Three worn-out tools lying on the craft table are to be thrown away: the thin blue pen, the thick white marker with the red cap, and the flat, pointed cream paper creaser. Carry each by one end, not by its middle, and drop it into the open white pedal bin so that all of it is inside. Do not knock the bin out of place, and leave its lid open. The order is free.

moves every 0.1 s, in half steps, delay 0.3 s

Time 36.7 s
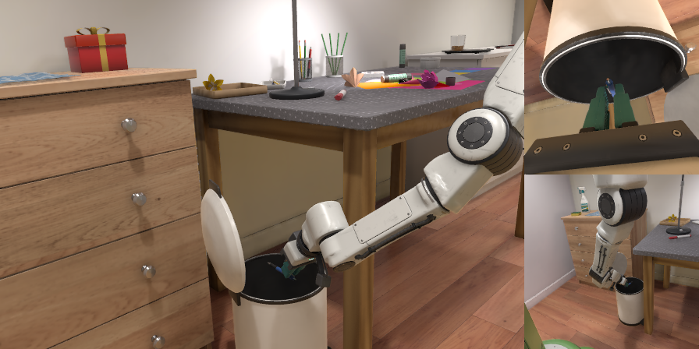C517 R508639497466576555415500447022e589547437

hold
hold
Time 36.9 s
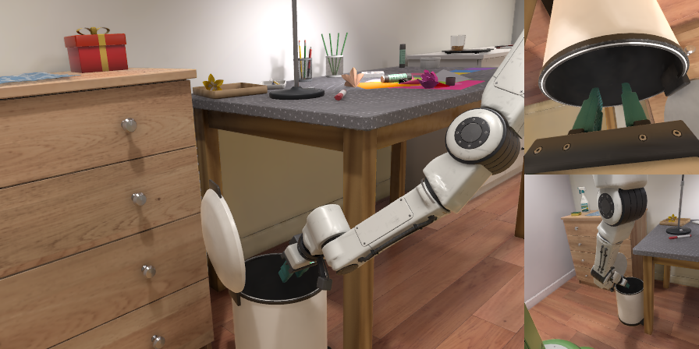C517 R508640497466576554415500447040e589547438

hold
hold
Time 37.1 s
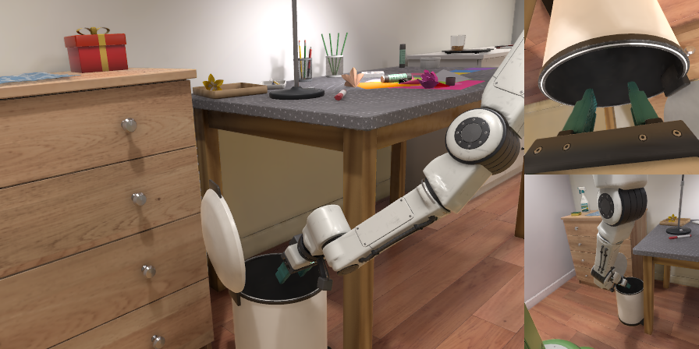C517 R508640497465576554415500447049e590547437

hold
hold
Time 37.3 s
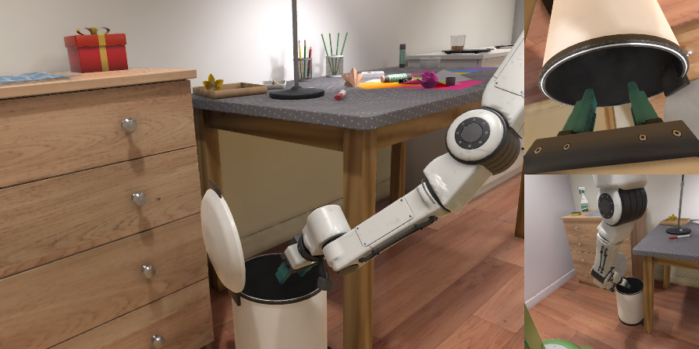C517 R508640497465576554415500447049e590547437

hold
hold
